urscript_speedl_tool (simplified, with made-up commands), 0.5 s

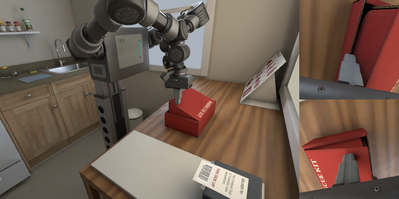R 112 293 610, 0 100 0, -81 0 59, 0. L 140 343 733, 17 98 -13, 79 -21 -57, 0. Base. Camera 431, -2 42 91, 100 5 0

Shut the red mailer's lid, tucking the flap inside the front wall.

right: speedl(in_tool([0.000, 0.012, 0.061, 0.00, 0.00, 0.00]), a=5)
right: rq_move(254)
left: speedl(in_tool([0.000, -0.054, -0.069, 0.23, 0.00, 0.00]), a=5)
left: rq_move(255)
set_base([0.000, 0.000, 0.000])
